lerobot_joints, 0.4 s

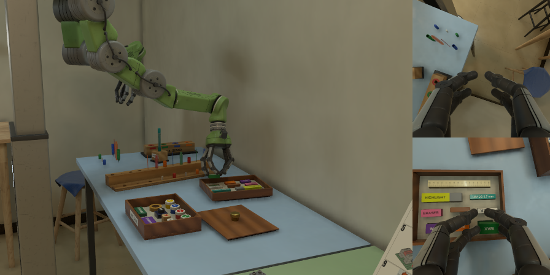R joints -12 16 29 33 16 -111 -123, 521 -188 71, -13 -38 -92, -99 13 8, 10, tips 18 -13 146, 18 13 147, -18 41 147, -18 -10 147. L joints 48 10 58 33 104 151 -5, 344 562 240, -31 -4 -95, -32 95 6, 11, tips 18 13 147, 18 -14 147, -18 -26 147, -18 28 147. Torso joints 828. Base. Camera -189 -1735 572, 38 90 -21, 92 -39 1
{"right_j1.pos": -12.5, "right_j2.pos": 15.8, "right_j3.pos": 29.2, "right_j4.pos": 33.4, "right_j5.pos": 15.8, "right_j6.pos": -110.7, "right_j7.pos": -123.0, "right_grip.pos": 8, "right_thumb_x.pos": 18.4, "right_thumb_y.pos": -13.0, "right_thumb_z.pos": 146.5, "right_index_x.pos": 18.4, "right_index_y.pos": 13.1, "right_index_z.pos": 146.8, "right_middle_x.pos": -18.4, "right_middle_y.pos": 40.7, "right_middle_z.pos": 147.5, "right_ring_x.pos": -18.4, "right_ring_y.pos": -9.5, "right_ring_z.pos": 147.0, "left_j1.pos": 47.8, "left_j2.pos": 9.9, "left_j3.pos": 58.2, "left_j4.pos": 32.6, "left_j5.pos": 104.3, "left_j6.pos": 151.4, "left_j7.pos": -5.3, "left_grip.pos": 9, "left_thumb_x.pos": 18.4, "left_thumb_y.pos": 13.2, "left_thumb_z.pos": 146.7, "left_index_x.pos": 18.4, "left_index_y.pos": -14.2, "left_index_z.pos": 146.9, "left_middle_x.pos": -18.4, "left_middle_y.pos": -26.0, "left_middle_z.pos": 146.6, "left_ring_x.pos": -18.4, "left_ring_y.pos": 27.8, "left_ring_z.pos": 147.1, "t1.pos": 828.2, "forward.pos": 0.0, "left.pos": 0.0, "turn_left.pos": 0.0}

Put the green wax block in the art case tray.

{"right_j1.pos": -12.5, "right_j2.pos": 20.8, "right_j3.pos": 22.3, "right_j4.pos": 29.8, "right_j5.pos": 12.2, "right_j6.pos": -103.6, "right_j7.pos": -125.1, "right_grip.pos": 8, "right_thumb_x.pos": 18.4, "right_thumb_y.pos": -13.4, "right_thumb_z.pos": 146.5, "right_index_x.pos": 18.4, "right_index_y.pos": 13.1, "right_index_z.pos": 146.8, "right_middle_x.pos": -18.4, "right_middle_y.pos": 26.4, "right_middle_z.pos": 146.0, "right_ring_x.pos": -18.4, "right_ring_y.pos": 4.9, "right_ring_z.pos": 140.5, "left_j1.pos": 47.8, "left_j2.pos": 9.8, "left_j3.pos": 58.3, "left_j4.pos": 32.6, "left_j5.pos": 104.3, "left_j6.pos": 151.4, "left_j7.pos": -5.3, "left_grip.pos": 9, "left_thumb_x.pos": 18.4, "left_thumb_y.pos": 12.5, "left_thumb_z.pos": 147.1, "left_index_x.pos": 18.4, "left_index_y.pos": -14.0, "left_index_z.pos": 146.8, "left_middle_x.pos": -18.4, "left_middle_y.pos": -26.1, "left_middle_z.pos": 146.6, "left_ring_x.pos": -18.4, "left_ring_y.pos": 27.3, "left_ring_z.pos": 147.7, "t1.pos": 828.2, "forward.pos": 0.0, "left.pos": 0.0, "turn_left.pos": 0.0}
